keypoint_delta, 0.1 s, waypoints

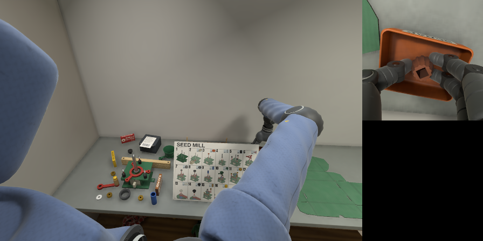R 532 773 875, 1 100 0, -100 1 2, 25, tips 0 -27 176, 15 19 177, -15 21 177. Base. Camera 798, 0 51 86, 100 1 0

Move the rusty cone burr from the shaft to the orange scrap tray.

R500501501505500498496500498t500498500i500503500m500503500 B500500500
